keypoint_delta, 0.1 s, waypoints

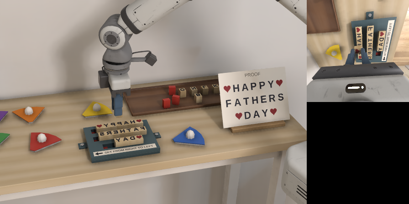R -88 665 1121, -2 100 9, 27 9 -96, 19. Base. Camera 743, 1 50 87, 100 -1 0

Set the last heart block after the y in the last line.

R486505424503501484493499520 B500500500
